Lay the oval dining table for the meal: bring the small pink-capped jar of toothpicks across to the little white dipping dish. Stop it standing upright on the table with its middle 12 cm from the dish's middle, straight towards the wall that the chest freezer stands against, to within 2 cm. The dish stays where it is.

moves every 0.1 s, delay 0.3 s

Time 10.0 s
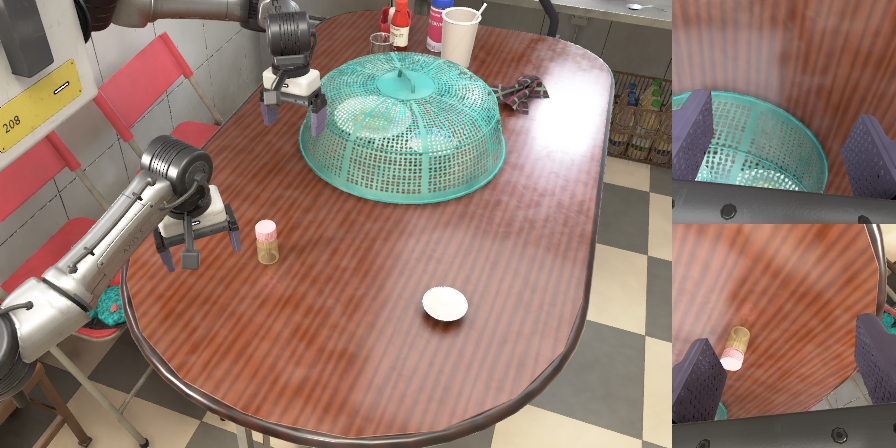C542 R451677428504599510406508466094e399654363 L484672510503600491411507545094e464647591

hold
R500498500 L500497500
R500491500e500491500 L500491500e500491500
R500483500e500482500 L500483500e500483500
R501477500e500477500 L501477500e500478500
R500473500e501476500 L500473500e501476499
R500474500e501476500 L500474500e501476499
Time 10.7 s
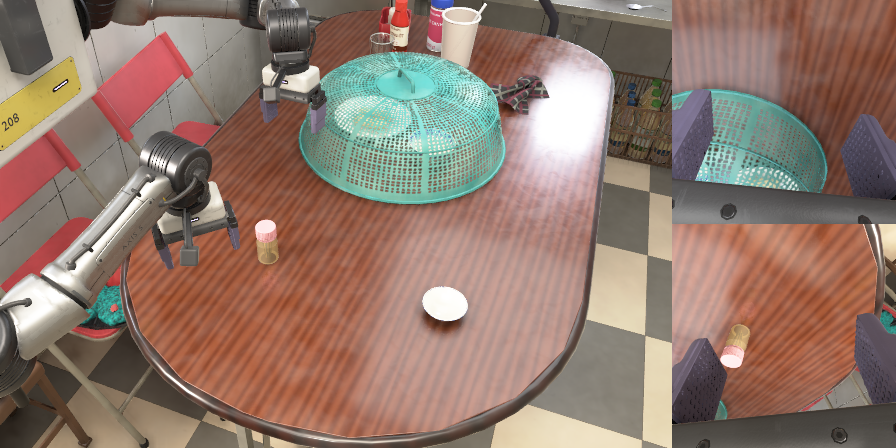C542 R451673428504599510406508466094e399650363 L484668510503600491411507545094e464644591

R500477500e500478500 L500478500e500478500
R500479500e500479500 L500480500e500479500
R500479500e500479500 L500479500e500479500
R500482500e499480500 L500481500e500480500
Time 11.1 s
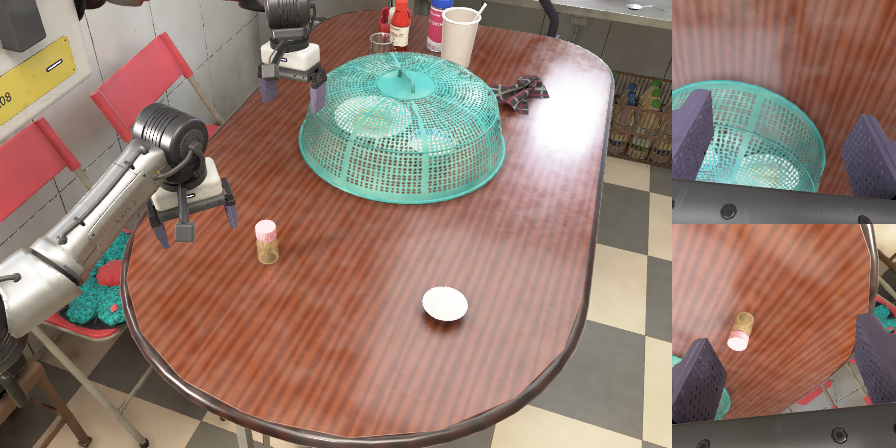C542 R451664428504599510406507466094e399643363 L484658510503600491411507545094e464636590

R500488500e498484500 L500488500e499483501
hold
hold
hold
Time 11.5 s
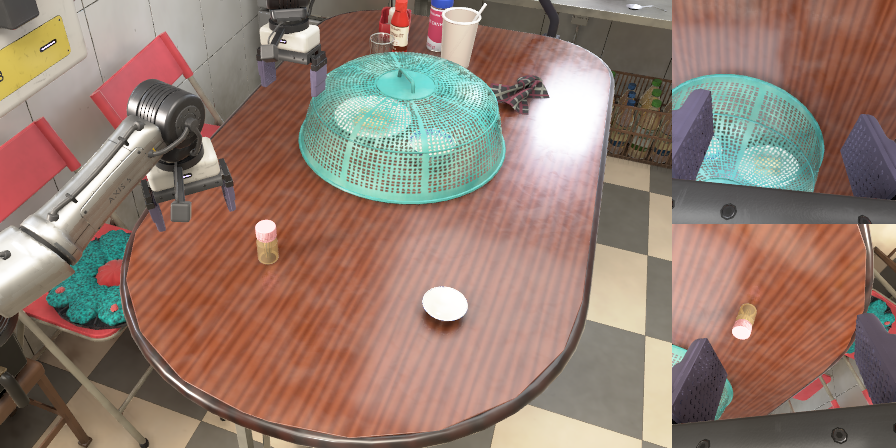C542 R451656428504599510406508466094e399634363 L484650510503600491411507545094e464627590

L500498500
hold
R500499500500499499500 L499501499499499500500
R501499500501497495500 L497508495495494500500
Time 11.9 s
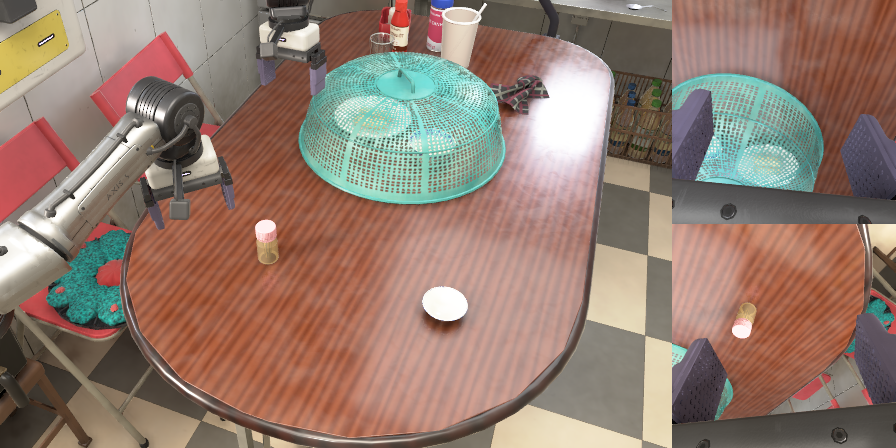C542 R451655428504599510406507466094e399632363 L484650510503600491411507545094e464625591

R502499500502495491500 L494514490491490499500
R501499501503493489500 L491518488489488499500
R501498501503493488500 L491519487488486499500
R502498501503493488500 L492520487487486499500
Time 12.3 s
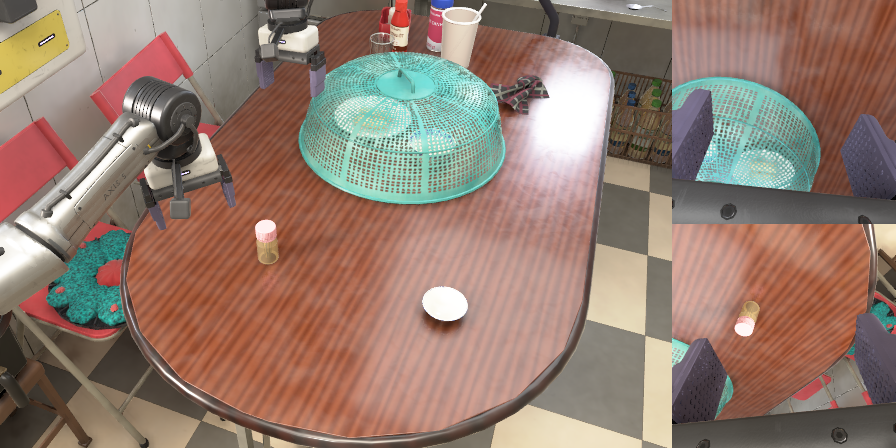C542 R451655428511599512409514462094e397632362 L482653508504599484408510537094e462627592

R503498501503493488500 L492520487487486499500
R502498501503493488500 L492519487487486499500
R501498501503493489500 L492518487487486499500
R501499500502494490500 L492516488489488498500e481529501
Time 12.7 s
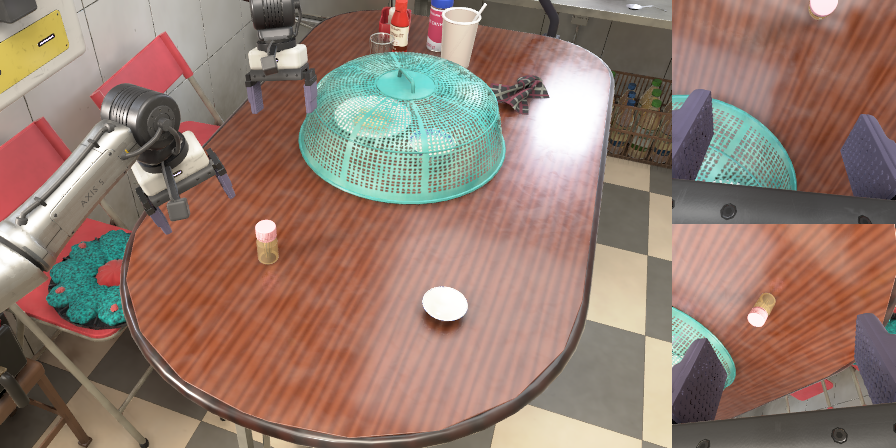C542 R452654429526595518417532454094e392634359 L479661502511594468402516515094e457633595

R501499501502494491500 L493515489490489499500e472548492
R502498500502494491500 L493516489490489499500e462561485
R501498500503494490500 L493518489489487499500e453564481
R501497501503493488500 L493519489488486499500e448559478
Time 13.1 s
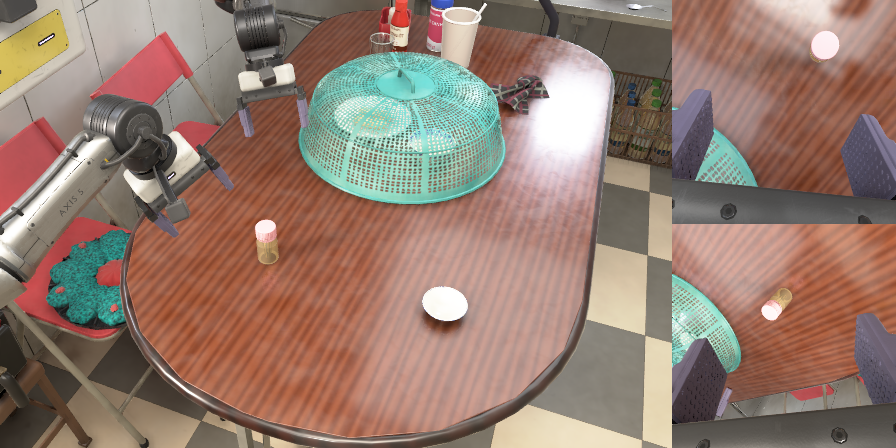C542 R453654429537590523427544448094e387635357 L476667498518588457402519496094e452641596

R501498501503493488500 L492520488487486499500e446551476
R502498501503493489500 L492519487487486498500e444545475
R502497501503493489500 L493519488488485498500e444538473
R501497501503493488500 L493519488488485498500e443532472
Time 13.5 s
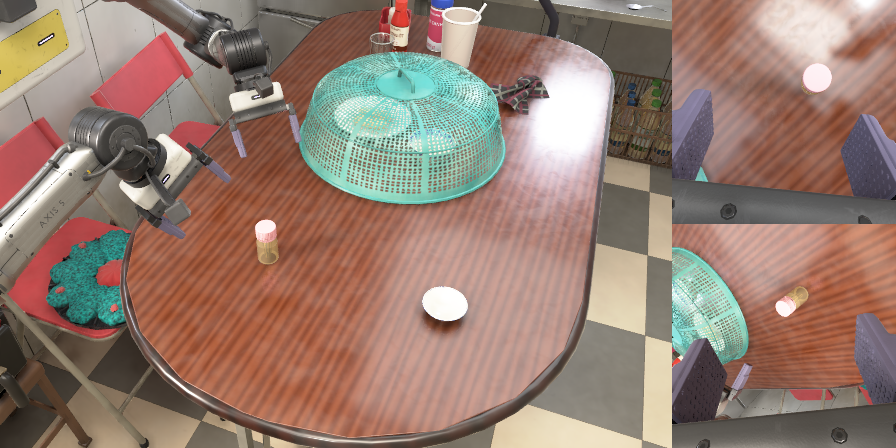C542 R453653429548582531440557443094e382636355 L473675493528580447405517475094e433666589

R501498501503493488500 L492519488488486498500e439528467
R500498502502493488500 L492518488487486499500e434524460
R500497501502493488500 L492518487487486499500e431518453
R501497501503493489500 L493518488488487498500e436511453
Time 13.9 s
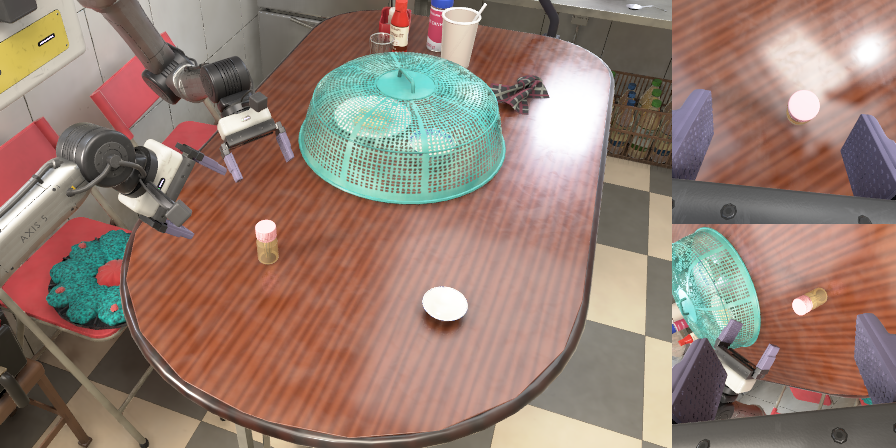C542 R454651430558570541459569441094e373638352 L470684487544567440414511450094e403685574

R501498501503493489500 L494516490490488498500e445505456
R501498501502495492500 L496511494493491499500e462501468
R501498500501498496500 L498504497e483499485
R501499500 Le496499496
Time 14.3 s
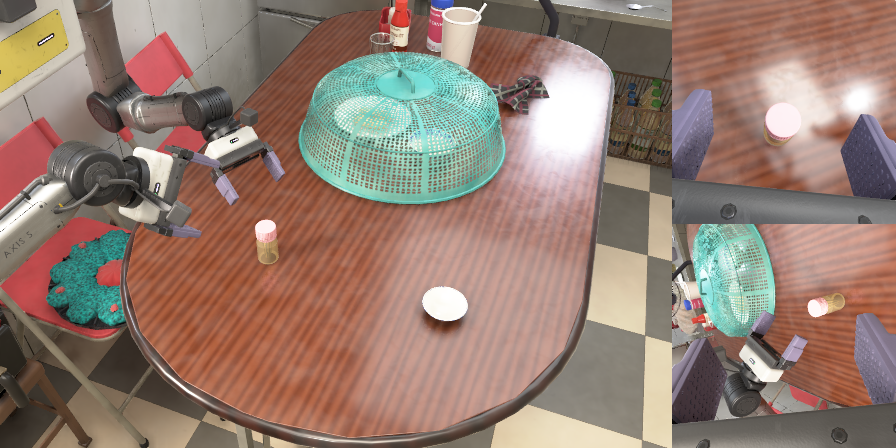C542 R454650430564558550478577440094e368639351 L467692483557555439426502433094e376691555

hold
hold
L501516498500500500493e492500490
L502532497500500500487e484499480
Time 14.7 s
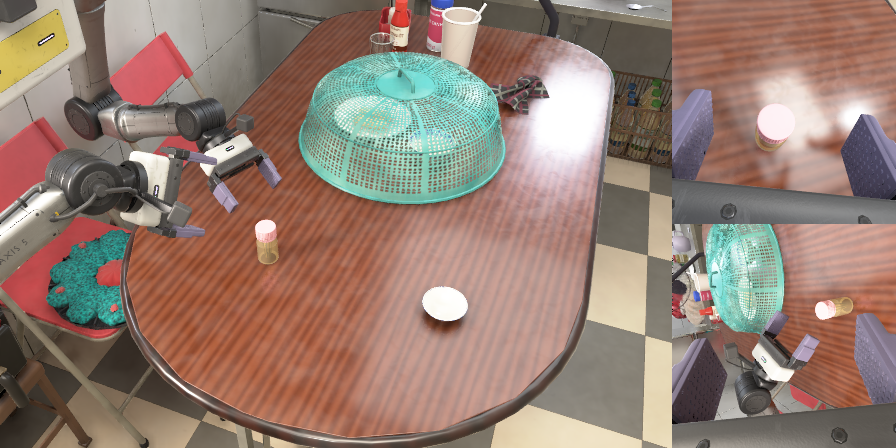C542 R454650430566555552482578440094e366639351 L466693482559554440428500430094e372690552

L502542496e483498476
L503544496500500500480e492499485
L506543494
L509536492500500500481
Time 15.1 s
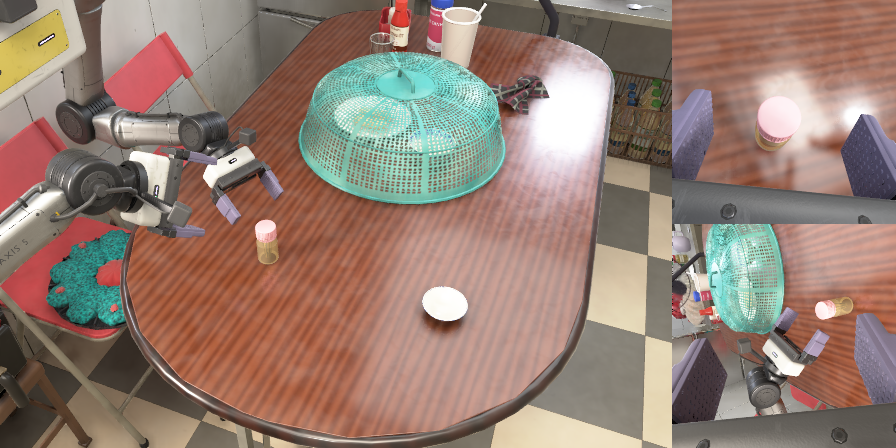C542 R454650430566555551481578440094e366639351 L467702481559554439428500430094e369690548

L509525491
L507516492
L504508495
hold
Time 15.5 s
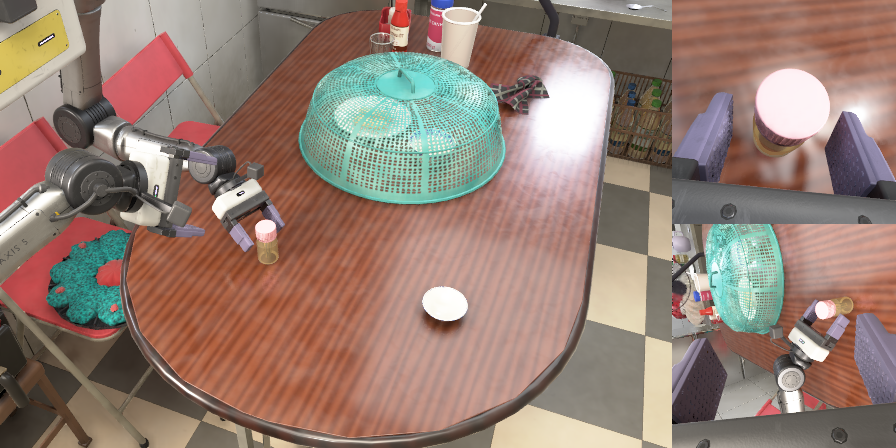C542 R454650430566555551481578440094e366639351 L470719478559553439428500430067e369690543

hold
L500499501500500500460
L500500500500500500460
L500500500500500500460
hold
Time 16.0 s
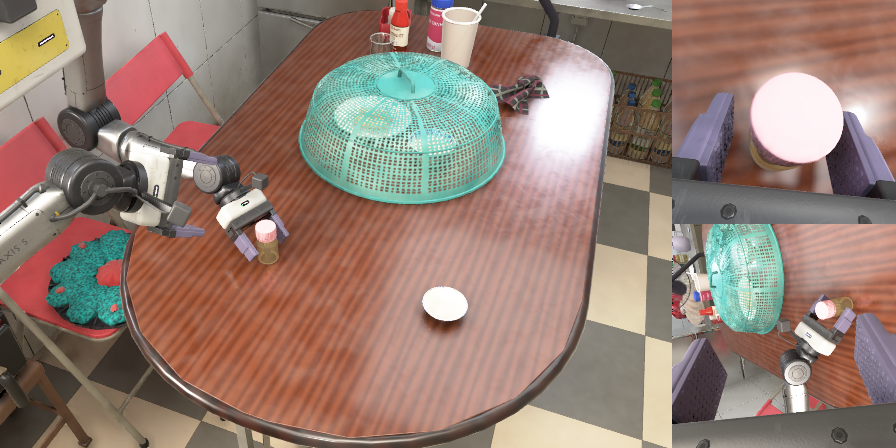C542 R454650430566555551481578440094e366639351 L471721477559553439428500430067e371691542

L500500500500500500460
L500500500500500500460
L500500500500500500460
L500500500500500500490
L500498500500500500490
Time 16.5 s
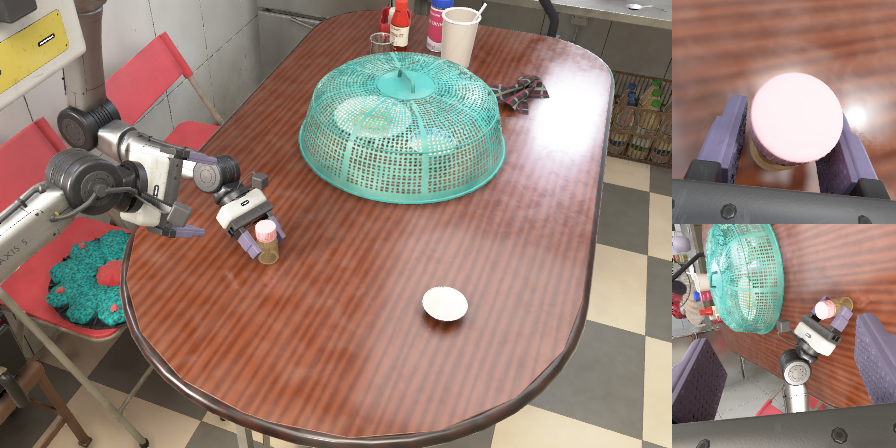C542 R454650430566555551481578440094e366639351 L471722477559554439428500430046e371691542

L500489500500500500490
L502480499
L512475495e510501492
L523474491e523503488
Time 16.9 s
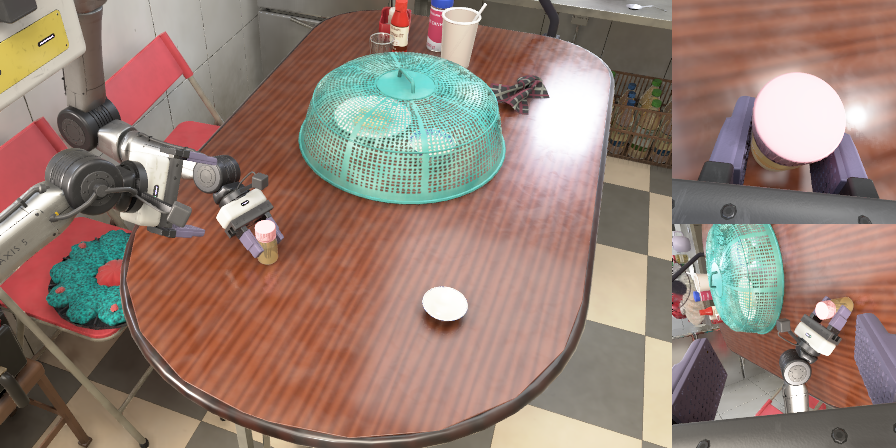C542 R454650430566555551481578440094e366639351 L471721477559554439428500430041e371691541

L532480487e531503485
L533489486
L520496491
L506499497
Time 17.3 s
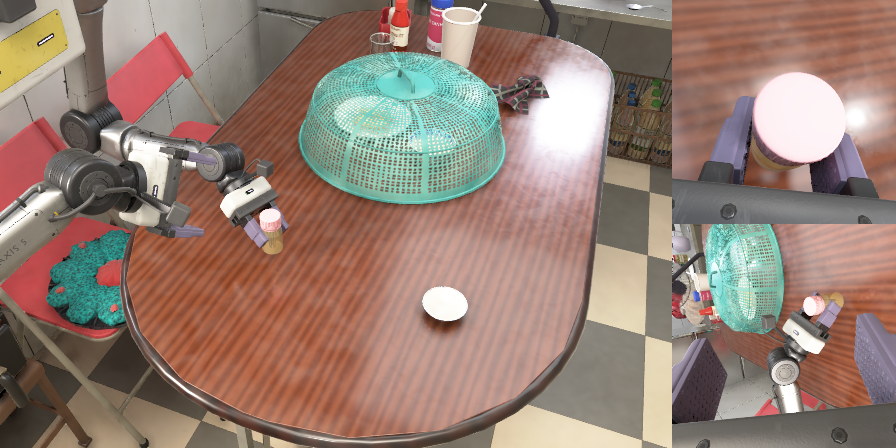C542 R454650430566555551481578440094e366639351 L476712475559554439428500430041e375691538

L499501501
hold
B501500500
B507500500
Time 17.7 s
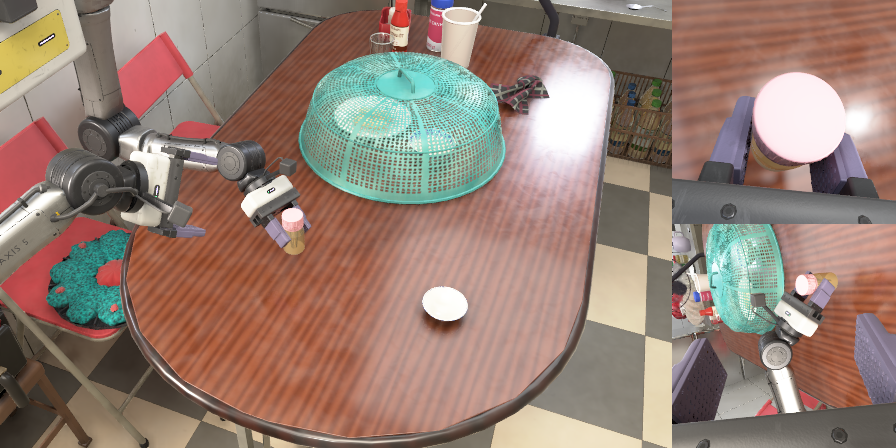C542 R454650430566555551481578440094e366639351 L485709471559554439428500430041e384692534

B520500500
B534500500
B547500501
B555500501
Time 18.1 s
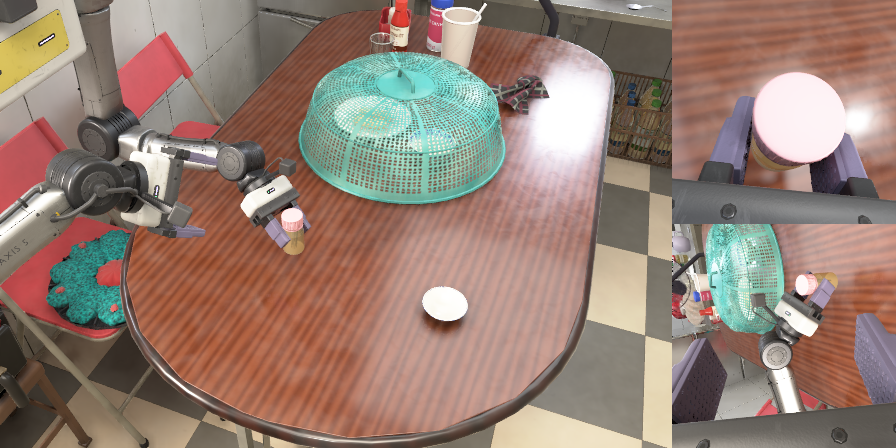C542 R455650430565555552481578440094e369639349 L486709471559554439428500430041e387692532

B561500501
B562500501
B559500501
B554500500
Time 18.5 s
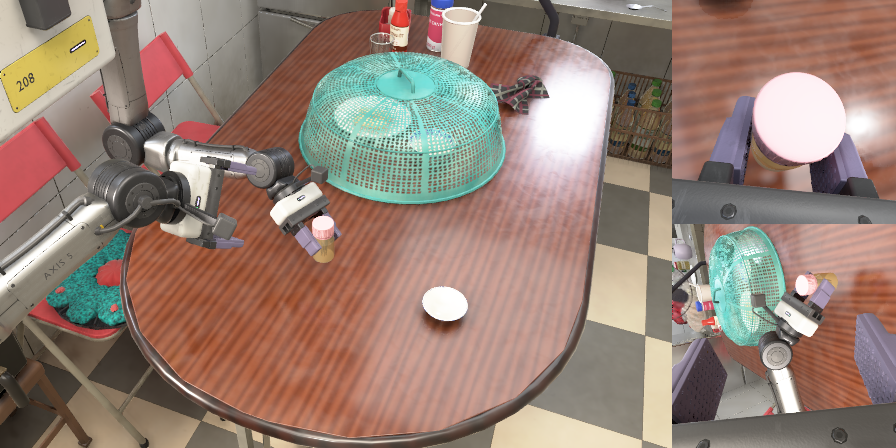C542 R475650422566555552482578440094e391639341 L506709463559553439428500430041e408692524

B545499500
B533499501
B519500501
hold
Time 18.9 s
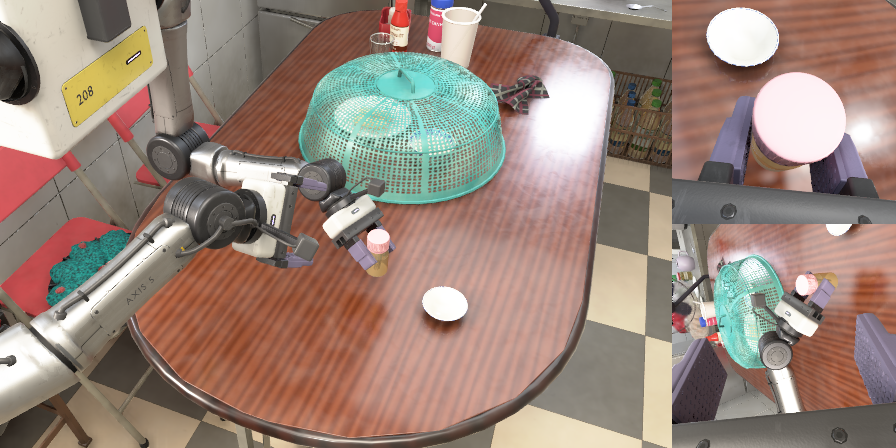C542 R499650414565555552482578440094e413639333 L529709454559553439428500430041e430692516

hold
hold
hold
hold
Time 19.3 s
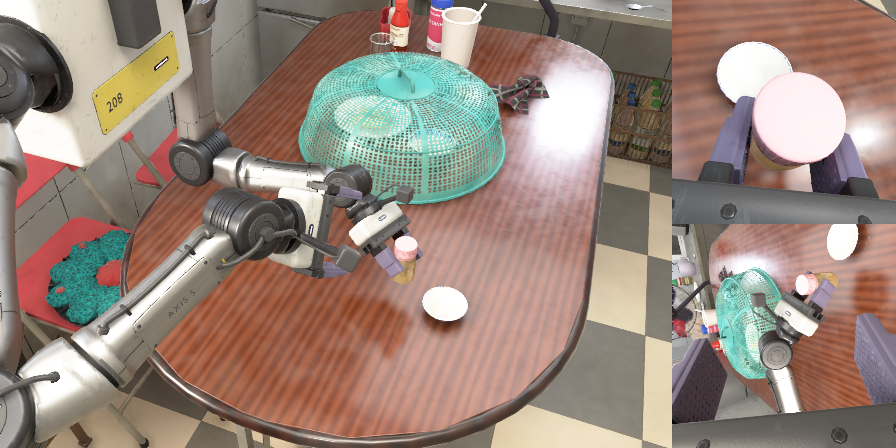C542 R506650411565555552482578440094e418639331 L536709452559554440428500430041e434692514

hold
hold
L517500493500498500500
L535500486500495500500
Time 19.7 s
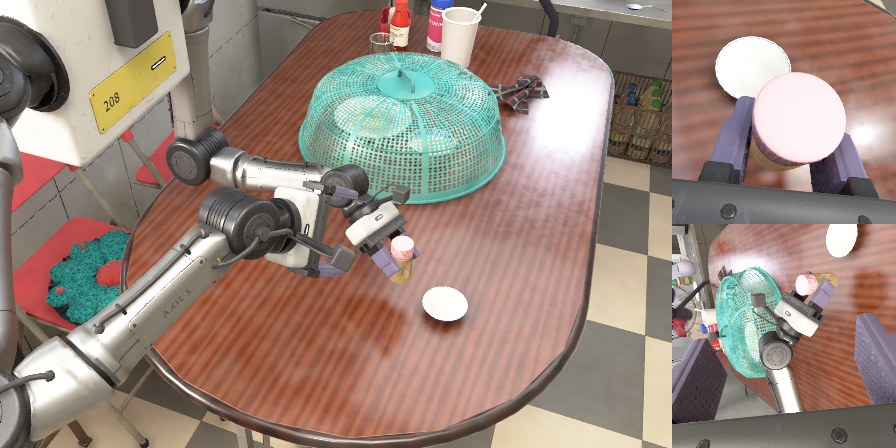C542 R505650411565555552482578440094e417639331 L535709452559553440429500430041e434692514

L548498480500493500500e537494469
L550499479500493500500e540491469
L551500480500493500500e543488470
L551500479500492500500e545485473
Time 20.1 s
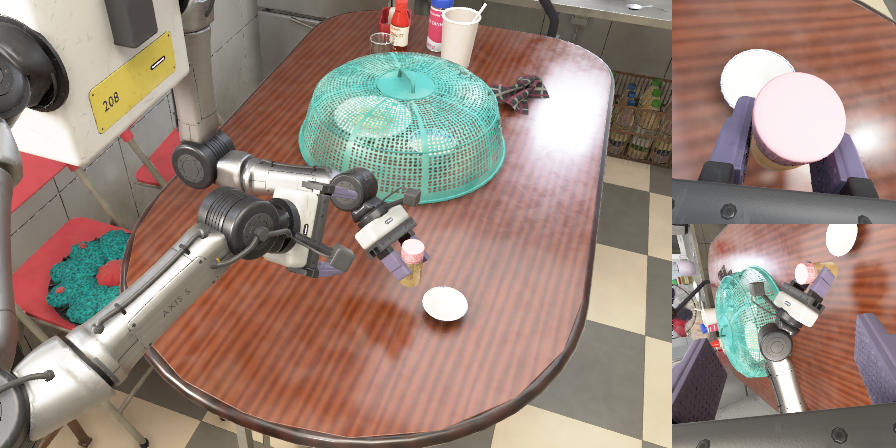C542 R505650411565555552482578440094e417639331 L545709448562554442432500427041e444691506

L551499479501492500500e548482478
L550501480501493500500e546477475
L545512483500494500500
L535523485500495500500
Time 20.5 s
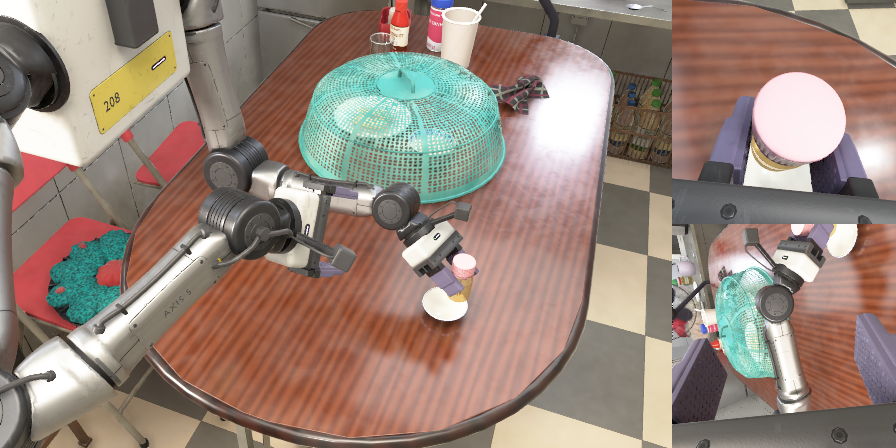C542 R505650411565555552482578440094e417639331 L567709439567554449440499420041e463684495

L520528492
L506525498500498500500e512490491
L500518502500499500500e502496493
L498509500e500498495
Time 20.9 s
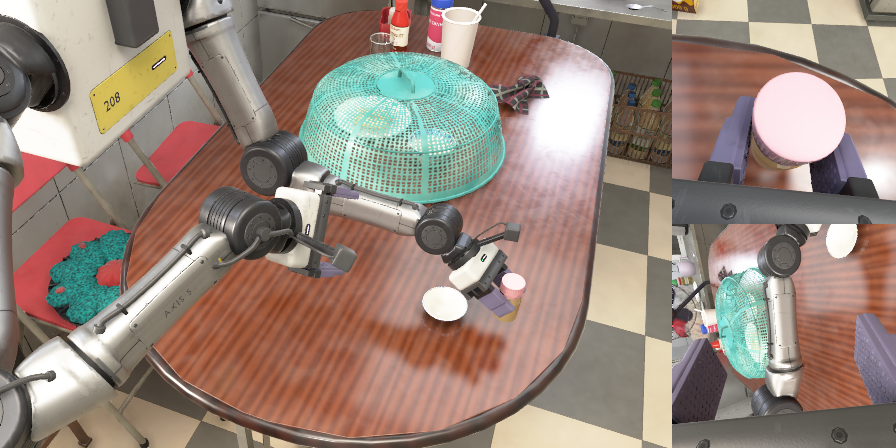C542 R505650411565555552482578440094e417639331 L583714432571554454446500416041e477676488

hold
L501501500
hold
hold
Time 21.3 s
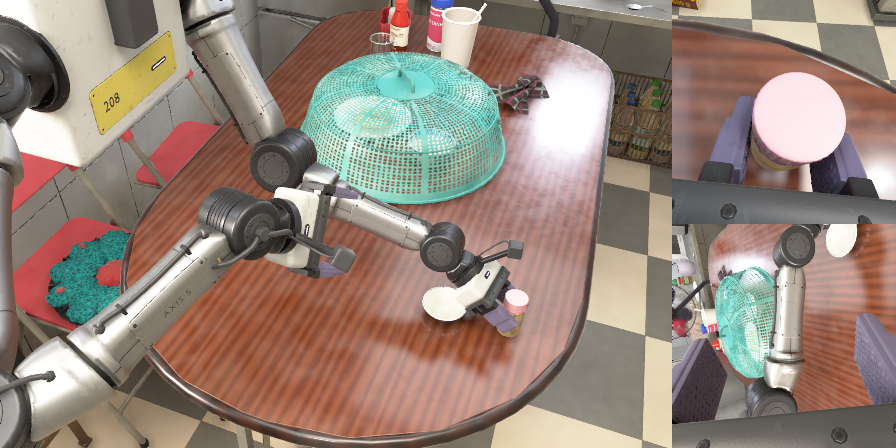C542 R505650411565555552482578440094e417639331 L584722432572554455447500415041e480674485

L499501500500500500527
hold
hold
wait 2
L501499500
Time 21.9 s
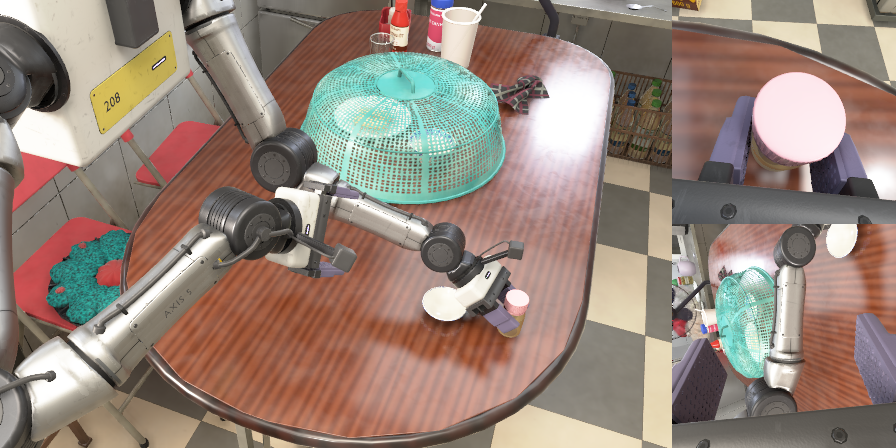C542 R505650411565555552482578440094e417639331 L585722432572553455447500415044e480673485

hold
hold
L498499502500500500510
L489490508
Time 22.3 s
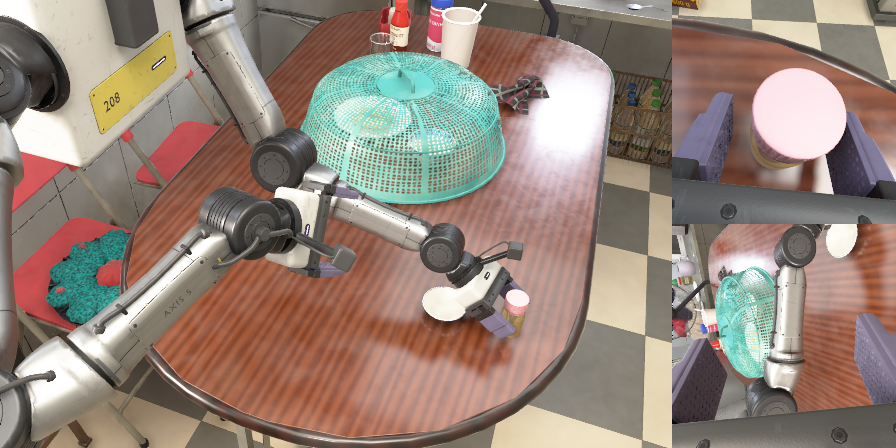C542 R505650411565555552482578440094e417639331 L584722432572554455447500415068e480673485

L479479514500500500515e468521512
L474469515e468523522
L477460514500500500515e475518522
L485452509e486511515
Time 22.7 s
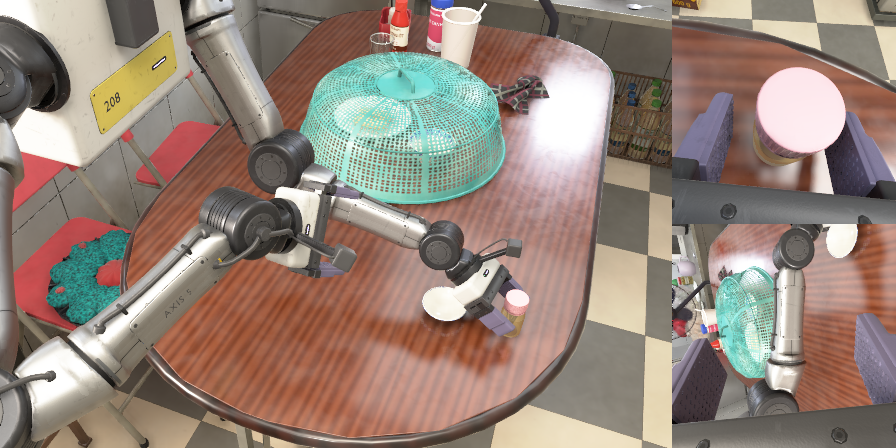C542 R505650411565555552482578440094e417639331 L583720433572554455447500415068e477675485

L492450504500500500505e495504506
L495454502e499500499
L496463501e501499497
L498478501e501499498
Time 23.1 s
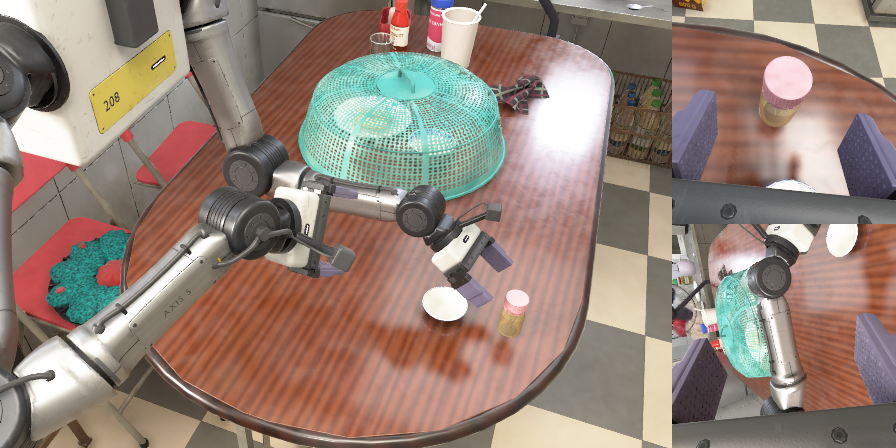C542 R505650411565555552482578440094e417639331 L573704439572554455447500415089e466683493

hold
hold
hold
hold
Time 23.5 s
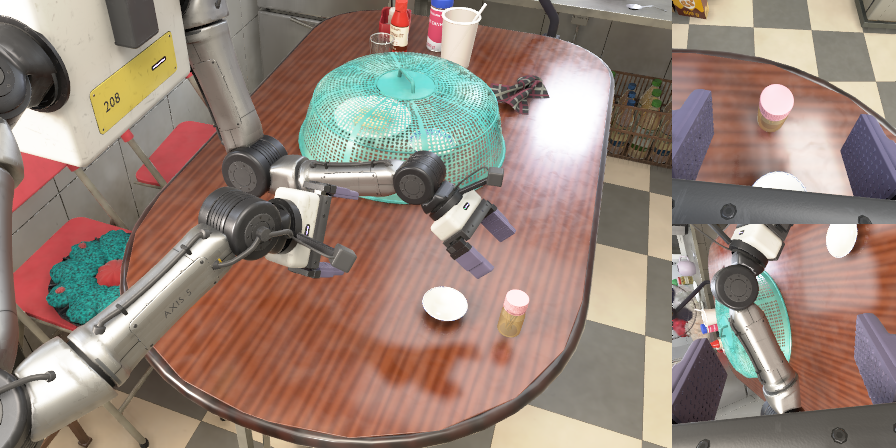C542 R505650411565555552482578440094e417639331 L572688440572554456447500415094e466683492

L500500500
hold
hold
hold
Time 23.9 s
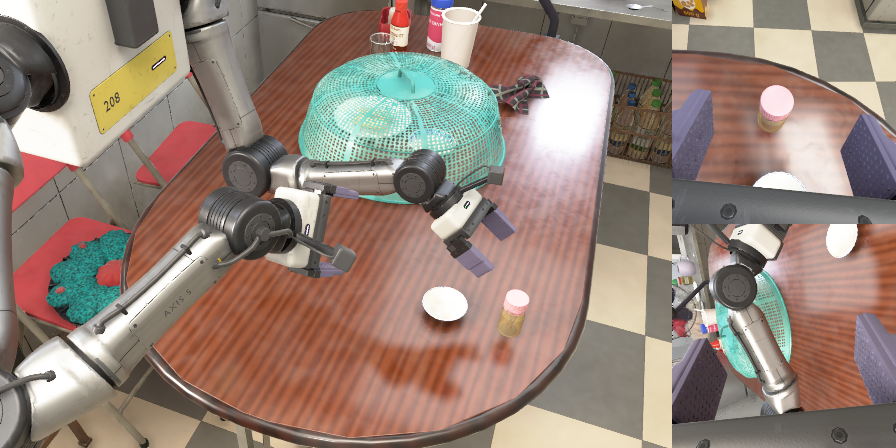C542 R505650411565555552482578440094e417639331 L572688440572554455447500415094e466683492

hold
hold
hold
hold
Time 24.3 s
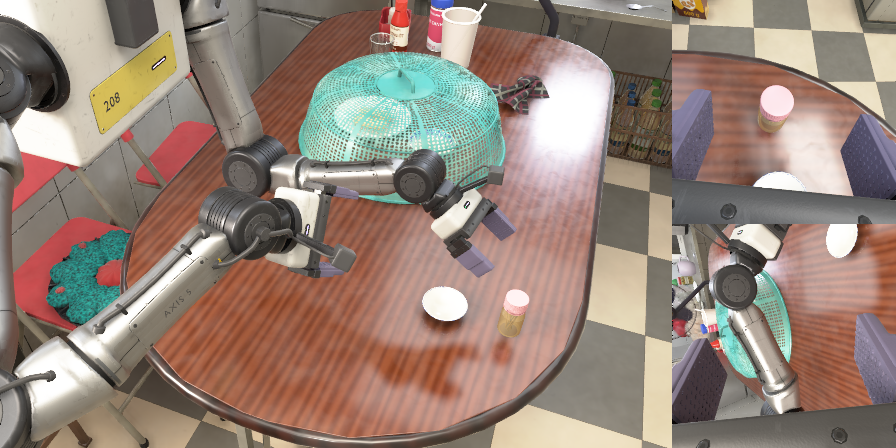C542 R505650411565555552482578440094e417639331 L572688440572554456447500415094e466683492

done
